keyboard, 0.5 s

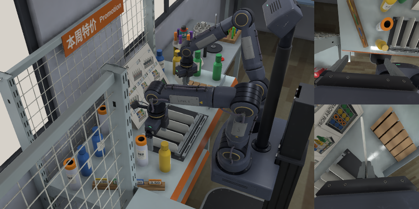R 133 1148 1564, 0 100 0, 90 0 44, 3. L -19 987 994, 0 100 0, 43 0 90, 110. Base. Camera 1278, -1 64 77, 100 2 0

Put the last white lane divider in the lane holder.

R> a2 f12 s76 q28 x3
